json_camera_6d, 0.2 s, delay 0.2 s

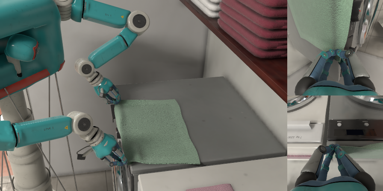R -75 222 1076, 57 65 50, 45 -76 47, 2, tips 0 -8 124, 6 0 128, 0 7 128, -10 0 127. L -116 23 1387, 58 64 51, -45 77 -46, 3, tips 0 7 123, 3 0 123, 0 -9 125, -12 0 126. Camera 1619, 0 -86 -52
{"right": {"position": [-0.075, 0.222, 1.076], "rotation": [-0.684, 0.044, 0.728, 0.449, -0.761, 0.468], "gripper": 0.002, "thumb": [0.000, -0.008, 0.124], "index": [0.006, 0.000, 0.128], "middle": [0.000, 0.007, 0.128], "ring": [-0.010, 0.000, 0.127]}, "left": {"position": [-0.116, 0.023, 1.387], "rotation": [0.681, -0.036, -0.732, -0.451, 0.766, -0.458], "gripper": 0.003, "thumb": [0.000, 0.007, 0.123], "index": [0.003, 0.000, 0.123], "middle": [0.000, -0.009, 0.125], "ring": [-0.012, 0.000, 0.126]}}

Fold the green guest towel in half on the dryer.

{"right": {"position": [-0.075, 0.223, 1.076], "rotation": [-0.685, 0.043, 0.727, 0.452, -0.758, 0.471], "gripper": 0.049, "thumb": [0.000, -0.044, 0.125], "index": [0.038, 0.000, 0.129], "middle": [0.000, 0.038, 0.128], "ring": [-0.047, 0.000, 0.126]}, "left": {"position": [-0.117, 0.023, 1.387], "rotation": [0.681, -0.035, -0.732, -0.452, 0.766, -0.457], "gripper": 0.000, "thumb": [0.000, -0.004, 0.116], "index": [-0.014, 0.000, 0.112], "middle": [0.000, 0.013, 0.111], "ring": [0.013, 0.000, 0.112]}}
